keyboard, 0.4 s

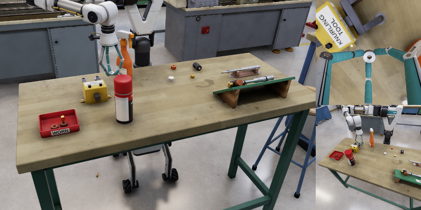R -209 627 1268, 1 100 -1, 63 1 78, 25, tips 0 -16 199, 17 10 199, -17 10 199. Base. Camera 1714, 1 54 84, 100 -3 0

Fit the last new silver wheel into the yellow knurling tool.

> a84 f8 w37 x15
